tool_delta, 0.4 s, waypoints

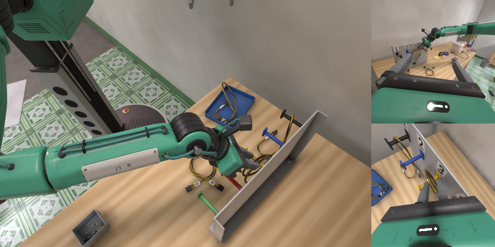R 106 540 221, 67 74 2, 24 -20 -95, 22. L 36 379 668, -11 7 -99, -99 3 11, 110. Camera 778, -9 84 53, 99 11 0

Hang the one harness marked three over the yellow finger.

R506501468500500499500 L500499499
